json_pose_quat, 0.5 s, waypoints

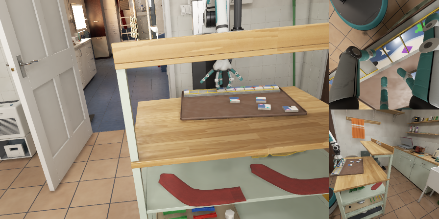R 456 1 57, 0 0 -100, 100 1 0, 72, tips 0 -44 146, 113 -37 129, 25 36 146, -26 36 146, -113 -37 129. Base. Camera 1837 -216 496, -92 -8 -38, -5 99 -9
{"arm": {"position": [0.456, 0.001, 0.057], "rotation": [0.000, -0.702, -0.712, 0.000], "gripper": 0.072, "thumb": [0.000, -0.044, 0.146], "index": [0.113, -0.037, 0.129], "middle": [0.025, 0.036, 0.146], "ring": [-0.026, 0.036, 0.146], "little": [-0.113, -0.037, 0.129]}, "base": [0.000, 0.000, 0.000]}

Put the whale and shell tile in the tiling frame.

{"arm": {"position": [0.557, 0.095, 0.057], "rotation": [-0.008, -0.500, -0.866, -0.012], "thumb": [0.000, -0.044, 0.147], "index": [0.112, -0.036, 0.129], "middle": [0.026, 0.036, 0.146], "little": [-0.112, -0.037, 0.130]}}
